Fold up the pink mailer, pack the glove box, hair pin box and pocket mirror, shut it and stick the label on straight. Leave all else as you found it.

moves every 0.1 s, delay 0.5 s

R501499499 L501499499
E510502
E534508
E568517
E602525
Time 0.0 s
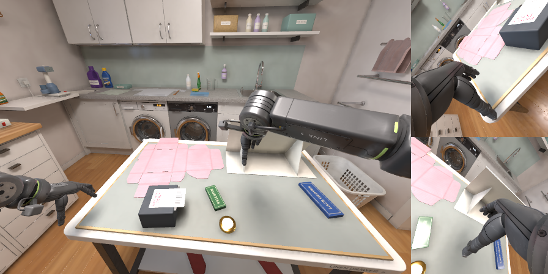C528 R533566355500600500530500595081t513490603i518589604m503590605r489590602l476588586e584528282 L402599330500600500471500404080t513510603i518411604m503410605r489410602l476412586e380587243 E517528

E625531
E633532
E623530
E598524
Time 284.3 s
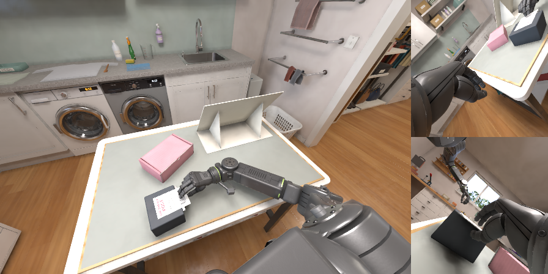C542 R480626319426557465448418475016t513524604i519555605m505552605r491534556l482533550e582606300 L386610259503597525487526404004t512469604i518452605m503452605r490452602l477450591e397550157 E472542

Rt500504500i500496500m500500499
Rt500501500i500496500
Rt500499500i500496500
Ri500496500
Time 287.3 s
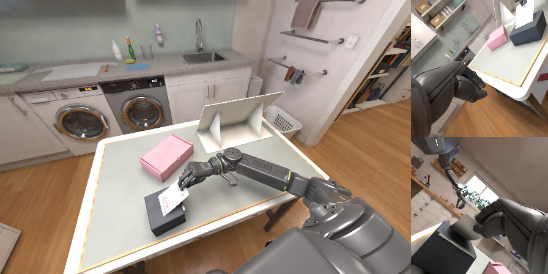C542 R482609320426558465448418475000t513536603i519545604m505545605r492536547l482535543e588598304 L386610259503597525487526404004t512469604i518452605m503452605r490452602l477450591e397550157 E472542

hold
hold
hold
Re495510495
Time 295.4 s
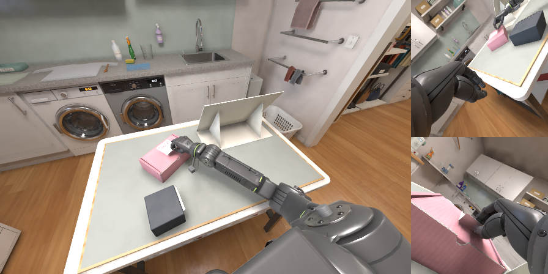C542 R464623373448577536437437545001t512534603i519548604m506548605r492536547l482535543e564610307 L386610259503597526487526404004t512469604i518452605m503452605r490452602l477450591e397550157 E472542

R497501502487500481500t500495500m500501500r500500502l500500501
R498502502488500482500r500499503l500500501
R498502502488500483500t500499500l501500503
R499502501488500483500
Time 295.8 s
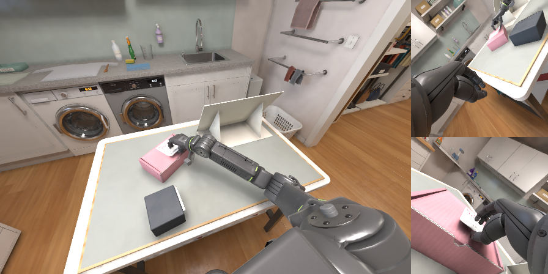C542 R464623374465590524426457552027t513518604i520557605m506557606r492534552l482533547e559605315 L386610259503597525487526404004t512469604i518452605m503452605r490452602l477450591e397550157 E472542

R498502502489500484500t500502501
R498503502490500485500t499503501
R498501501493500489500t499505500e481485510
Rt500505499i500497499m500498499
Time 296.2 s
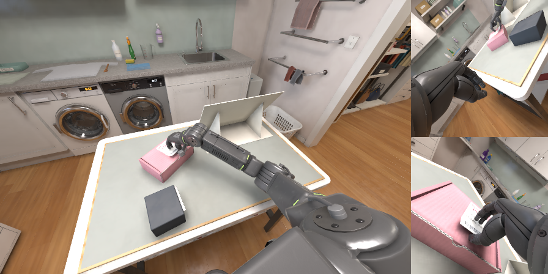C542 R463624374485598511420481557031t513514604i520558606m506558606r492534555l482533548e552600321 L386610258503597525487526404004t512469604i518452605m503452605r490452602l477450591e397550157 E472542

Rt500510498i499495499m500496499r500500498l500500498
R501503500t501510498i499494499m500495498
Rr500500497l500500498
Rt501508499l500500498
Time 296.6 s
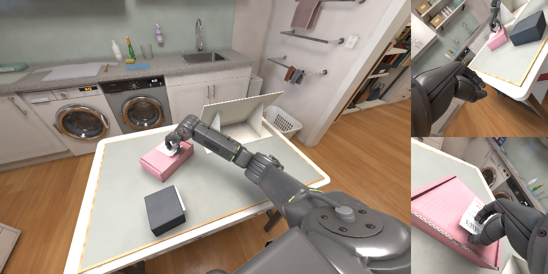C542 R463625374502600499418502558033t513513605i520558605m506558605r492534556l482533550e543595325 L386610258503597526487526404004t512469604i518452605m503452605r490452602l477450591e397550157 E472542

Rm500499500
R502501500t500499501i501507501m500506502l501500500
R503501499t500489501i501517501m500517502r500500502l500500501
R504501498t500484501i501523501m500521501
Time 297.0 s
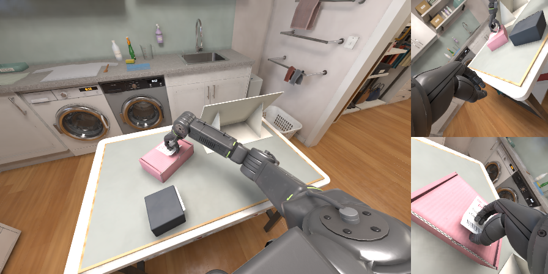C542 R463625374506600496418507557023t512518604i519554604m506554604r492534554l482533549e543594326 L386610259503597526487526404004t512469604i518452605m503452605r490452602l477450591e397550157 E472542

R505501497t500482500i500523501m500520501l500500501
R505502497t500481499i500521500m500517500r499500501l500500501e506499501
R505503497t500492499i500517499m500512500r499500501l500500501e507497502
R504504498t500499500i501513498r500500501l500500501e507495503
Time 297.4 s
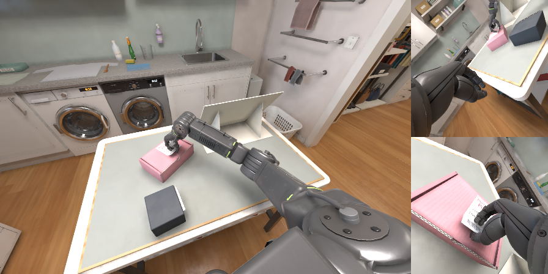C542 R463625374506600496418507557023t513519604i519554604m506556604r492534552l483533547e543594326 L386610259503597526487526404004t512469604i518452605m503452605r490452602l477450591e397550157 E472542

R504503498t500502500e507495503
R505503498t500502500i500502499
R505503497i500494501m499502501
R505503497i500492501m499500501
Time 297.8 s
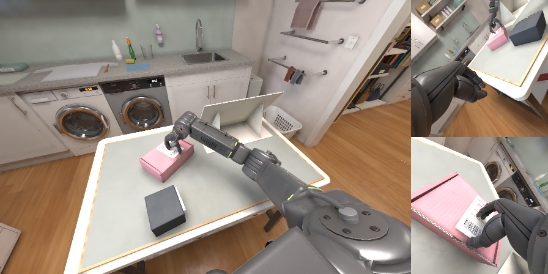C542 R464625374505600497418506557062t513501604i519574605m505577605r492533555l482533549e545593327 L386610259503597526487526404004t512469604i518452605m503452605r490452602l477450591e397550158 E472542

R505503497i500493501m499498501
Rm499495502
Rm500493502
R503503499m500491502
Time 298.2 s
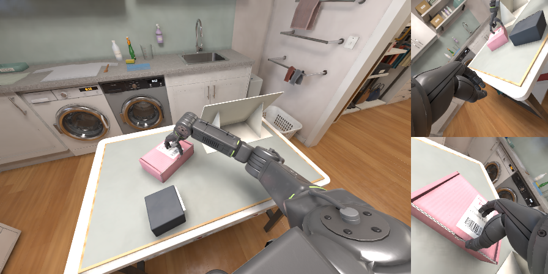C542 R465625373505600497418506557067t513503604i520584604m506581604r492533555l482533550e547592327 L386610259503597526487526404004t512469604i518452605m503452605r490452602l477450591e397550158 E472542

Rm500490501
Rm500489501
Rm500489500
Rm500491500
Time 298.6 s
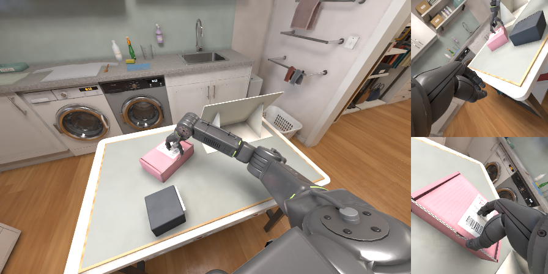C542 R466625372505600497418506557064t513503604i520576605m505584605r492533555l482533550e548592327 L386610259503597526487526404004t512469604i518452605m503452605r490452602l477450591e397550157 E472542

Rm500492500
R501499500500500501500m500495501
R499495501501500502500m500498501
R493492506502500504500i500499501m500500501
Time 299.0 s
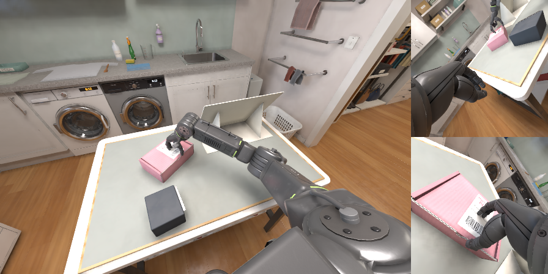C542 R466625372505600497418506557061t513503604i520576605m505577605r492533555l482533550e548592327 L386610259503597526487526404004t512469604i518452605m503452605r490452602l477450591e397550157 E472542

R485490511503500505500m500503500
R479494514503500505500m500505499
R478500515503500504500m500505499
R482506512
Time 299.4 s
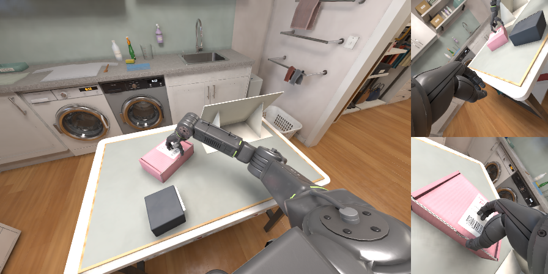C542 R466625372505600497418506557057t513503604i520576605m505570606r492533555l482533550e548592327 L386610258503597525487526404004t512469604i518452605m503452605r490452602l477450591e397550157 E472542

R490510507
R497511503
R500508500
R504499498
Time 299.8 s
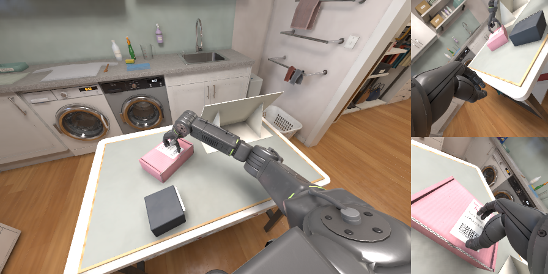C542 R460623376500600500418500557059t513503604i520576606m505574605r492533555l482533550e544591327 L386610258503597526487526404004t512469604i518452605m503452605r490452602l477450591e397550157 E472542

R507491496499500499500i500500499
R515488490499500498500
R526488483
R536493476
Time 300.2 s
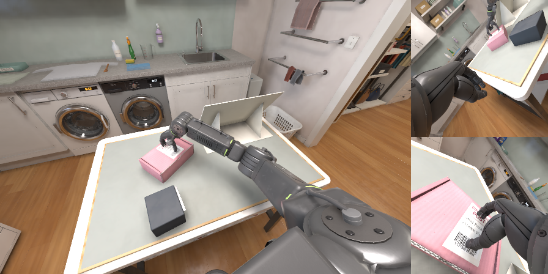C542 R457625378498600501418498557060t513503604i520575606m505575605r492533555l482533550e541592327 L386610258503597526487526404004t512469604i518452605m503452605r490452602l477450591e397550157 E472542

R540496473
R535501476
R525507482
R515512489
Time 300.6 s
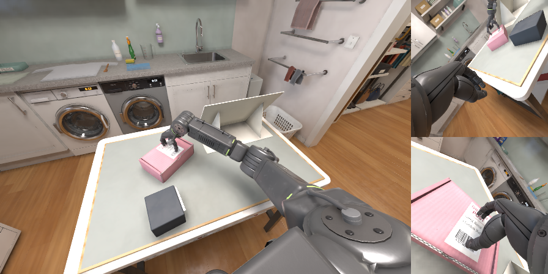C542 R461623375500600500418500558060t513503604i520575605m505576605r492533555l482533550e545592327 L386610258503597525487526404004t512469604i518452605m503452605r490452602l477450591e397550157 E472542

R508513494
R504510498
R502507499
hold
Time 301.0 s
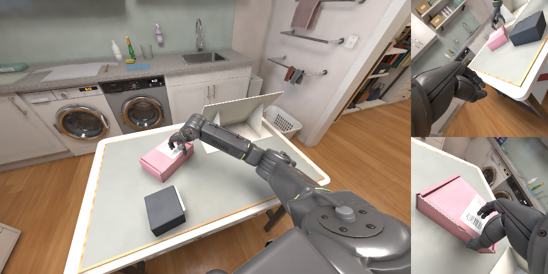C542 R471623368500600501418499558060t513503604i520575605m505576605r492533555l482533550e557594324 L386610258503597526487526404004t512469604i518452605m503452605r490452602l477450591e397550157 E472542

Rm500500501
Ri500500501
hold
hold
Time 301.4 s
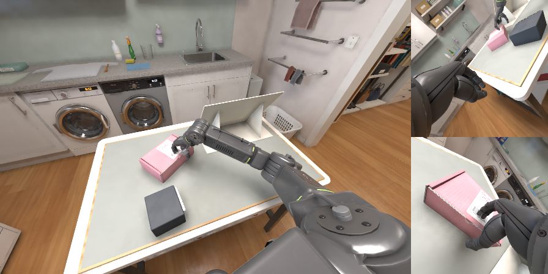C542 R473626367500600501418499557060t513503604i520575605m505576605r492533555l482533550e559595323 L386610258503597526487526404004t512469604i518452605m503452605r490452602l477450591e397550157 E472542

hold
R503486498
R507471496i500501500e508482510
R516459490e521471513
R526459482e534464511
R534464476e542464505
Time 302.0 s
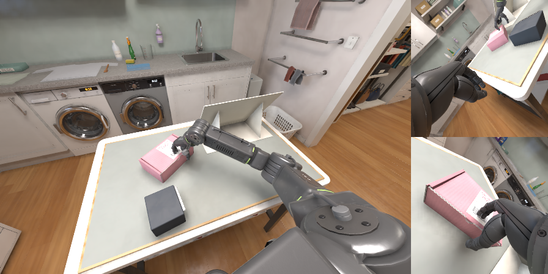C542 R473626367499600501418499557060t513503604i520575606m505576605r492533555l482533550e559595323 L386610259503597526487526404004t512469604i518452605m503452605r490452602l477450591e397550158 E472542

R539469473e546464499
R541472472e546467494
R539475473
R529483479
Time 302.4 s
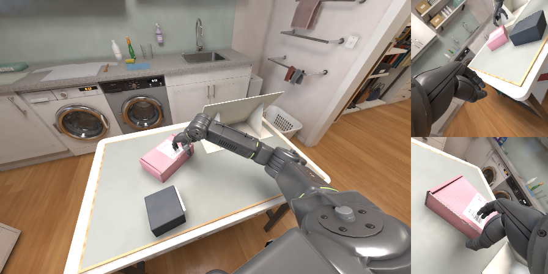C542 R477616365500600501418499558060t513503604i520576606m505576605r492533555l482533550e565588325 L386610258503597525487526404004t512469604i518452605m503452605r490452602l477450591e397550157 E472542

R517490487
hold
hold
hold
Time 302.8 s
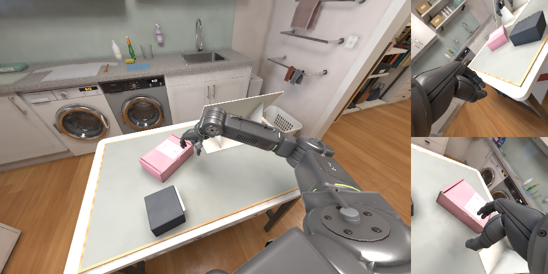C542 R488606356500600501418499558060t513503604i520576606m505576605r492533555l482533550e579578324 L386610258503597526487526404004t512469604i518452605m503452605r490452602l477450591e397550157 E472542

hold
Lt500506500i500494500m500494500r500494500l500494500
Lt500511500i500488500m500488500r500491500l500492500
Lt500516500i500484500m500486500r500488500l498485500
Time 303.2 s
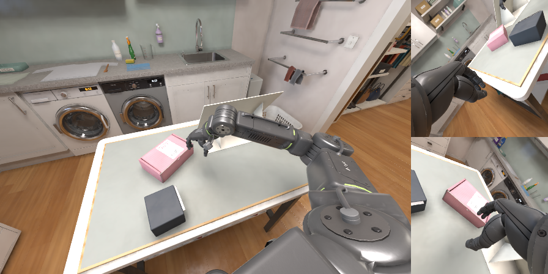C542 R492604353500600500418500557060t513503604i520576606m505576605r492533555l482533550e583575323 L386610259503597525487526404004t512469604i518452605m503452605r490452602l477450591e397550157 E472542

Lt500518500i500482500m500484500r500486500l499482500
Lt500514500i500487500m500486500r500488500l500486500
Lr500489500
Li500497500l501497500
hold
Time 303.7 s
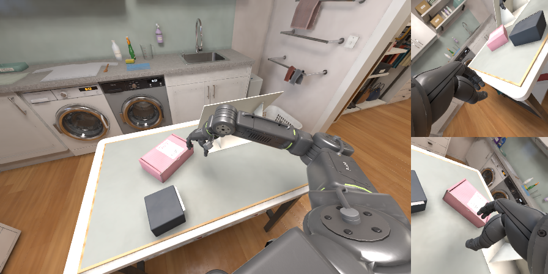C542 R492604353500600500418500557060t513503604i520576606m505576605r492533555l482533550e583575323 L386610258503597525487526404020t512477605i518444605m503444605r489445602l477444592e397550157 E472542

hold
hold
hold
hold
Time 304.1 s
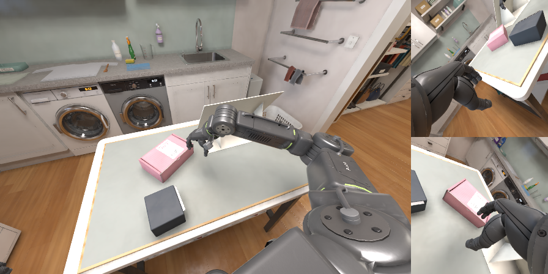C542 R492604353500600500418500557060t513503604i520576606m505576605r492533555l482533550e583575323 L386610258503597525487526404051t512492605i518429605m503428605r489430602l477427592e397550157 E472542

hold
hold
hold
hold
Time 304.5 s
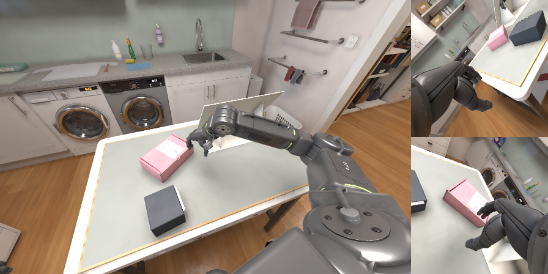C542 R492604353500600500418500557060t513503604i520576606m505576605r492533555l482533550e583575323 L386610258503597525487526404053t512493605i518428605m503428605r489428602l477426592e397550157 E472542

hold
hold
hold
hold
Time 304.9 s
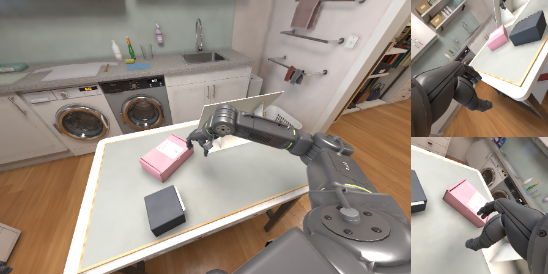C542 R492604353500600500418500557060t513503604i520576606m505576605r492533555l482533550e583575323 L386610258503597525487526404053t512493605i518428605m503428605r489428602l477426592e397550157 E472542

done
